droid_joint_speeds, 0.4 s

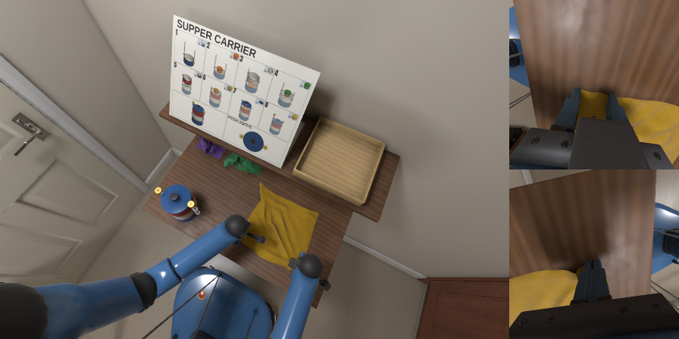R joints -3 -5 92 0 -88 -87, 402 -198 14, 0 0 -100, -100 0 0, 2. L joints -26 1 86 -1 -85 112, 412 57 14, 4 0 -100, 100 -7 4, 43. Torso joints 787. Base. Camera 293 -52 1037, 36 17 -92, 47 -88 2

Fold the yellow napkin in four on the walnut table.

[0.00, 0.00, 0.00, 0.00, 0.00, 0.00, 0.97, 0.02, 0.03, -0.01, 0.00, -0.01, -0.02, 0.59, 0.000, 0.000, 0.000, 0.000]
